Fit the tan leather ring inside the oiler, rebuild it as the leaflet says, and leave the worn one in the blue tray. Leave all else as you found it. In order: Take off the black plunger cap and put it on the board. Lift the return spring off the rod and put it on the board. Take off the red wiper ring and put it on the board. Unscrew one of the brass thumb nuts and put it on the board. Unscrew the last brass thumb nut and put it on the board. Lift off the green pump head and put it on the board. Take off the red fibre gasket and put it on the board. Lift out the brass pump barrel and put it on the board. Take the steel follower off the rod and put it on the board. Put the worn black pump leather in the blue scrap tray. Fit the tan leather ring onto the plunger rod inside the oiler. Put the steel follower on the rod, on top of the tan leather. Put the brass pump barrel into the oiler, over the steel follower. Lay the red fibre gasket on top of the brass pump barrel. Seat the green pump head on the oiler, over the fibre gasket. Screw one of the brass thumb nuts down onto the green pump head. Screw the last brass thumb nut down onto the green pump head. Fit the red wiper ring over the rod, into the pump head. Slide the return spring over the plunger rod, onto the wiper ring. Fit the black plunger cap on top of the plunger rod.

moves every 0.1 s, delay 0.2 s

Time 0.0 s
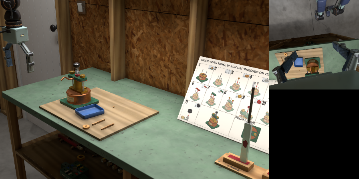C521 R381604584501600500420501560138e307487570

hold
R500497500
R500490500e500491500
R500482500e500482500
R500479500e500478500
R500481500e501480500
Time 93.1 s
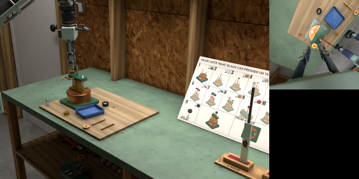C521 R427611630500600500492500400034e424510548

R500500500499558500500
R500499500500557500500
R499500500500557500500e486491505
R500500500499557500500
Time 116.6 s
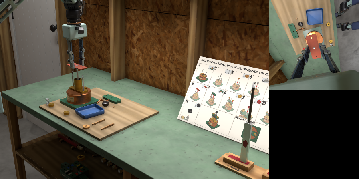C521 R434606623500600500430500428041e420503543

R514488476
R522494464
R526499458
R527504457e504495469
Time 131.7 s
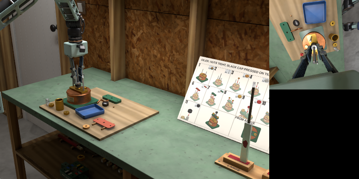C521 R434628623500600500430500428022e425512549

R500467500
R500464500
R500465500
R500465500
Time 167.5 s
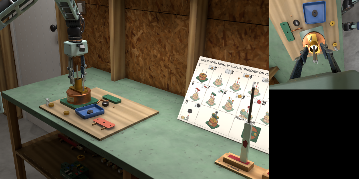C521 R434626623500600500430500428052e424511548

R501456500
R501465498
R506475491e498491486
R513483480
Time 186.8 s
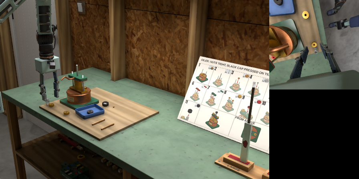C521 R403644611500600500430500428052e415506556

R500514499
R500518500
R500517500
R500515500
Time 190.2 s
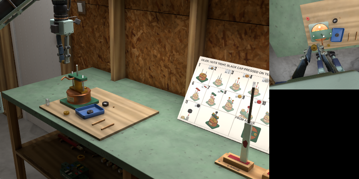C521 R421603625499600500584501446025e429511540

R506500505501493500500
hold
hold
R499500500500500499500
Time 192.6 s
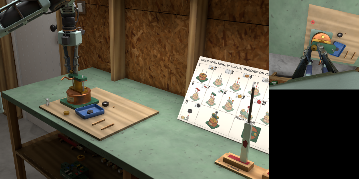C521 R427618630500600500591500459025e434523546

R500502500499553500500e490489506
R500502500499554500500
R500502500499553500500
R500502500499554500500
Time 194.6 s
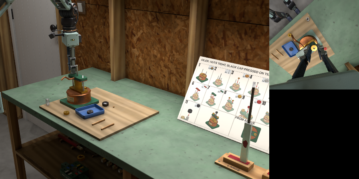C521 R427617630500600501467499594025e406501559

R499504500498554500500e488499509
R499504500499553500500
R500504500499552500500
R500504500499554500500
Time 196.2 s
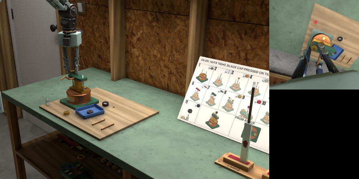C521 R427618630500600500599500484035e390499568

R500491500500489500500e504497494
R500484500500477500500e505494490
R500484500500463500500e507494489
R500489500501450500500
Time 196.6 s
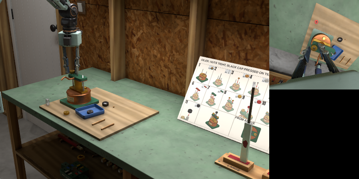C521 R427617630500600500600500491034e390498567

R501495501501444500500
R500498500501443500500
R499499500500443501500
R500500500500443501500
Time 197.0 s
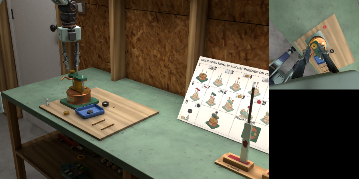C521 R427612630500600500583500555034e394496562

R501500500501443500500e517504492
R500500500501443500500
R500500500501443500500
R500500501501444501500
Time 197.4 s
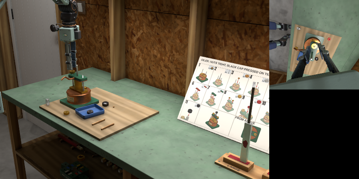C521 R427612630500600500514500599034e400497559

R500500500500443501500
R501500500500443500500
R500500500501444500500e517507492
R500499500501444500500
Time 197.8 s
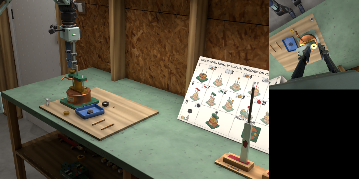C521 R427612630500600500434500575034e406499556

R500500500501444500500
R500500501500443500500
R500500500500444500500
R500500500501444501500e517511492
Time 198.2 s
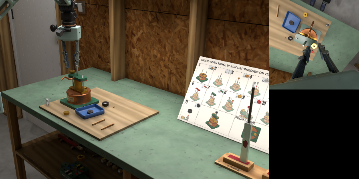C521 R427612630500600500400500500034e413502553

R500500500501443501500
R501500500501444500500
R500500500501443500500e515512494
R500500500500444500500
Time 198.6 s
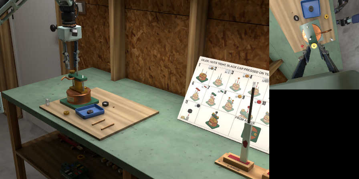C521 R427612630499600500434500425034e420506550

R501500500501443500500
R500500500501444500500e514514494
R499500500501443500500
R500501500501444500500
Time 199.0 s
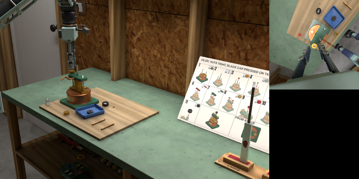C521 R427612630500600500513500401034e426512547

R500506500501445499500e513517497
R501511500501446499500
R501514500500456500500
R500515500500470500500
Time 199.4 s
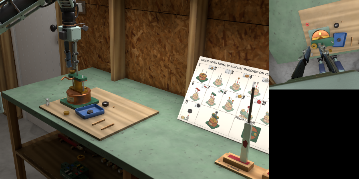C521 R427613630500600500583500444034e431518545

R499510500500484500500
hold
hold
R500499500500501500466
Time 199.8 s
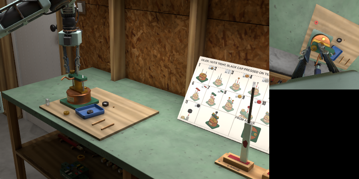C521 R427618630500600500599500489034e435524546

hold
hold
hold
R501500500
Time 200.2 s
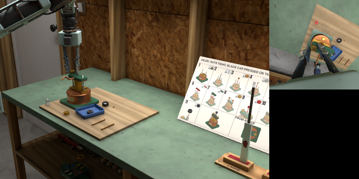C521 R427618630500600500599500489028e435524546

hold
R501500500500503500500
R501500500500522500500
R501500500500542500500e494491502
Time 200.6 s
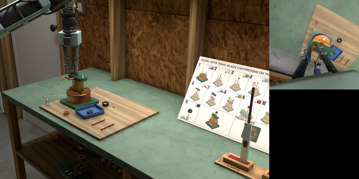C521 R427618630500600500599500489025e435524546

R501500500499551500500
R500500500499554500500
R500501500499553500500e490487504
R500501500499552500500
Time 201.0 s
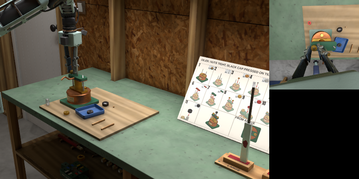C521 R427618630500600500581500442025e432521547

R500501500499554500500
R500501500499553500500e489489505
R500501501499553500500
R499501501499553500500
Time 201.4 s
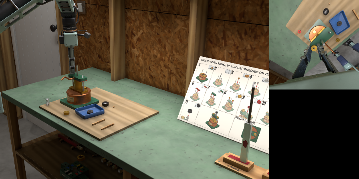C521 R427618630499600500515500401025e427515548

R499501501499553500500
R499501501498554500500e487491508
R499501501498552500500
R499501501499553500500
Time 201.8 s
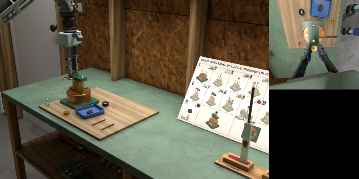C521 R427618630500600501439500420025e422509551

R499501501499554500500
R500502501499552500500
R500502501499552500500e488494507
R500502501499553500500
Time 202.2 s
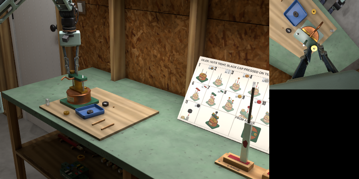C521 R427618630500600500401500487025e416505554

R500502501499554500500
R500502501500554500500
R500502501500553500500
R500502501499552500500e488497507
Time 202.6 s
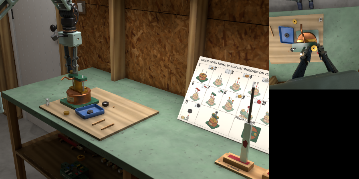C521 R427618630500600500421500562025e410502557

R500502501499554500500
R500502500499554500500
R500502500499554499500
R500502500498552499500
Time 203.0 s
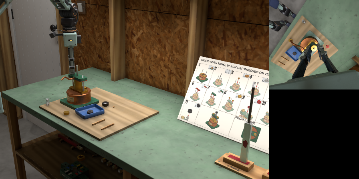C521 R427618630499600500488500599025e404500560

R500503500498552500500
R500503500499553500500e489500508
R500503500499553500500
R500503499498554500500
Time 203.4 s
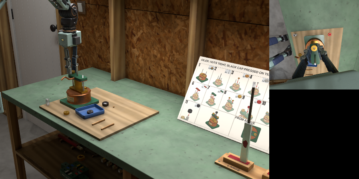C521 R427618630500600501563500577025e397499564

R500503499498553500500
R500503499498548500500
R499503499499530500500
hold
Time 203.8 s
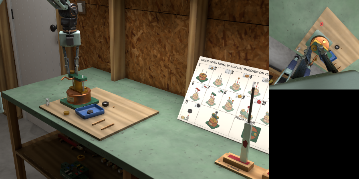C521 R427618630500600501600500508025e391499567

R499503499499502500500
hold
hold
R499503499499499500510
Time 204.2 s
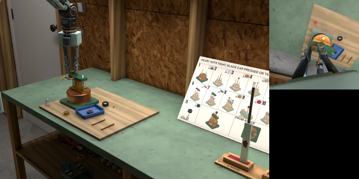C521 R427618630500600501598500481025e389499568

R499503499499499500509
hold
hold
R500498500500498500500
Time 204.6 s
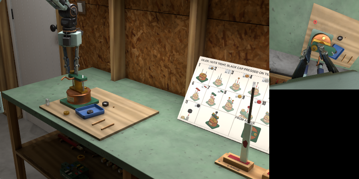C521 R427618630500600500598500481033e389499569

R500492500500489500500
R500485500500477500500
R501484500501462501500
R501488500501450501500e514496487
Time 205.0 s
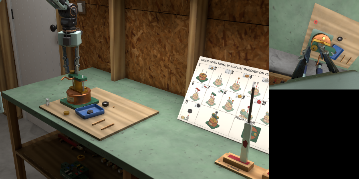C521 R427617630500600500599500488034e389498568

R501494500501444500500e516499488
R500498500501443500500e515500491
R499500500500444500500
R500500500500444500500
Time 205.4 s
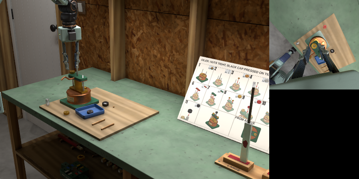C521 R427612630500600500584500554034e394496563

R500500500501443501500
R500500500501442501500
R500500500500444500500
R500500500500443500500e517506492
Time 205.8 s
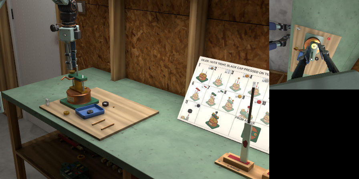C521 R427612630500600500515500599034e399497560

R500500501501444501500
R501500500501442501500
R500500500501444500500
R500500500501443500500
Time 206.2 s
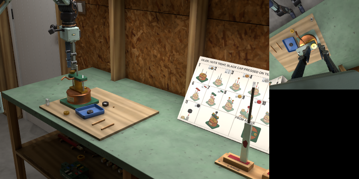C521 R427612630500600500435500576034e406499556

R500500500500444500500
R500500500500443500500e518510492
R500500500501443500500
R501500500501442500500
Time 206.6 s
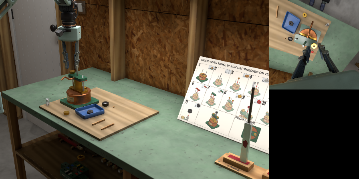C521 R427612630500600500400500502034e412502554

R500500500501444500500
R500500500500443500500
R500500500500442500500
R500500501501443500500e516514494
